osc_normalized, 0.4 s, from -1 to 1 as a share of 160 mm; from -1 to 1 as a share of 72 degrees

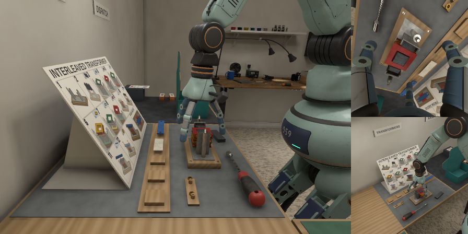R 434 79 83, 6 1 -100, 100 -8 6, 142, tips 0 -82 147, 71 41 146, -70 40 147. Base. Camera 575 658 311, -13 -94 -31, -99 13 3

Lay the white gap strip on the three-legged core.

[0.058, -0.022, 0.099, 0.000, 0.000, 0.000, -0.54, 0.000, 0.066, -0.001, -0.088, -0.050, -0.001, 0.086, -0.047, 0.000, 0.000, 0.000, 0.000]
